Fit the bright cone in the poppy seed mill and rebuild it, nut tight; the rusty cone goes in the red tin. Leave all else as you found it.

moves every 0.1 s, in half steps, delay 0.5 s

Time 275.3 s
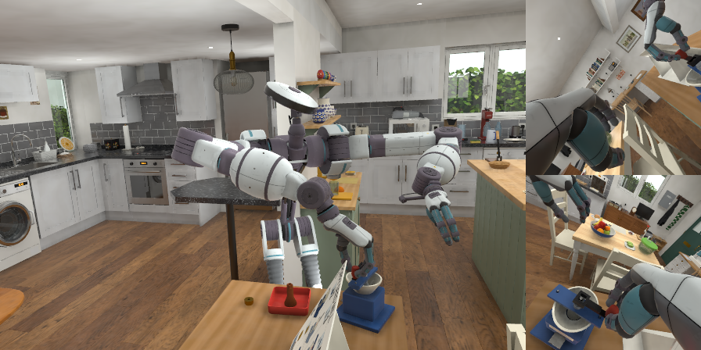C511 R559624509501599510583505445012t522541653i534574654m509572654e437537565 L639613532519581445527549583045t522475653i534409654m509409655e700559676

R502506500491500495500
R500506502489500495500
R499504504489500495500
R499502504
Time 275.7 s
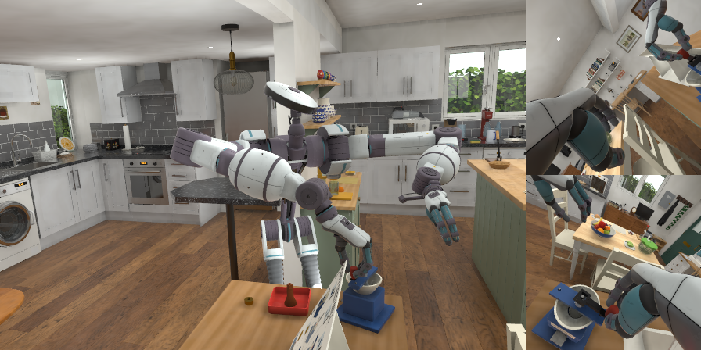C511 R558624510501599510583505445012t522541653i534574654m509572655e436538565 L639613532519581445527549583045t522475653i534409654m509409655e700559676

hold
hold
hold
Rt500510497i499494498m500495498
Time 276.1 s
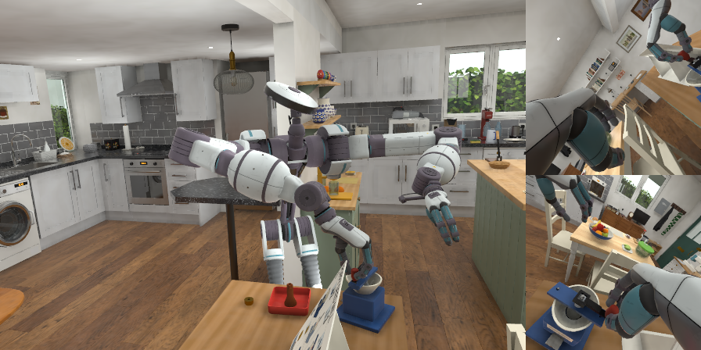C511 R559625510505600503583498445012t522541653i534574654m509573655e434537566 L639613532519581445527549583045t522475653i534409654m509409655e700559676

Rt500503499i500498499m500498499
R500500502498500500500t500499500i500501500m500501500
hold
R500500500i500501500m500501500
Rt500499500i500501500m500501500
